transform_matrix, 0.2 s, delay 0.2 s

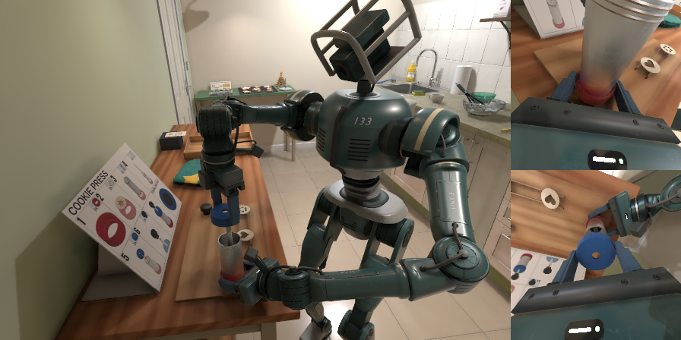R 537 -14 219, 0 1 -100, 10 99 1, 66. L 537 -7 30, 11 -90 -42, -99 -12 -1, 67. Base. Camera 817 449 582, -56 -70 -44, -76 65 -5
right matrix: -0.995 0.099 0.002 0.537 0.099 0.995 0.014 -0.014 -0.001 0.014 -1.000 0.219; gripper: 0.066
left matrix: 0.045 -0.993 0.113 0.537 -0.420 -0.121 -0.899 -0.007 0.906 -0.007 -0.422 0.030; gripper: 0.067
base: 0.000 0.000 0.000

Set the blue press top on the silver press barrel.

right matrix: -0.995 0.099 0.001 0.536 0.099 0.995 0.013 -0.015 0.000 0.014 -1.000 0.195; gripper: 0.057
left matrix: 0.044 -0.993 0.114 0.536 -0.421 -0.122 -0.899 -0.007 0.906 -0.009 -0.423 0.030; gripper: 0.057
